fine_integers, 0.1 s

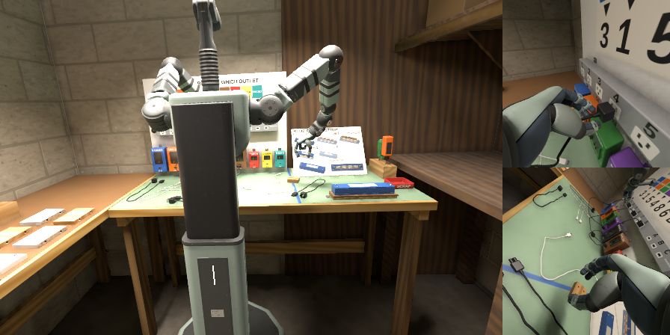R 332 -379 174, 0 0 -100, 42 91 0, 38, tips 13 14 104, 20 65 105, 5 65 105, -8 34 55. L 572 247 287, 73 0 -68, 1 -100 0, 14, tips 13 -25 104, 20 -51 106, 5 -52 105, -8 -34 55. Base. Camera -906 -188 447, 97 5 -25, 4 -100 -5
33221,-37949,17400,-6752,-30659,47,3843,1272,1380,10432,1974,6467,10542,532,6498,10500,-805,3402,5512,57168,24666,28657,-28834,-143,-12470,1378,1254,-2484,10450,2022,-5075,10565,498,-5170,10536,-829,-3390,5542,0,0,0

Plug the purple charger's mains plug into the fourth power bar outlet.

33198,-37943,17400,-6753,-30658,55,3863,1251,1464,10441,1947,6430,10545,542,6508,10512,-803,3355,5452,57471,24657,28724,-28840,-101,-12520,895,1254,-2884,10450,2022,-5175,10565,498,-4837,10533,-832,-3392,5522,3,9,0
